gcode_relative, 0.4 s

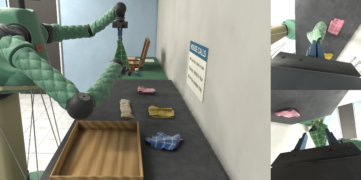R 603 170 1054, -1 91 -42, -100 0 1, 60. L 600 378 1272, -1 0 -100, 100 0 -1, 2. Base. Camera 720 -1458 1431, 0 96 -29, 100 0 2

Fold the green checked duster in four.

T1 G91 G1 X-0.3 Y0.1 Z0.2
T2 G91 G1 X-0.6 Y-2.8 Z1.5 A-0.1 B-0.2 C0.3 S0.0
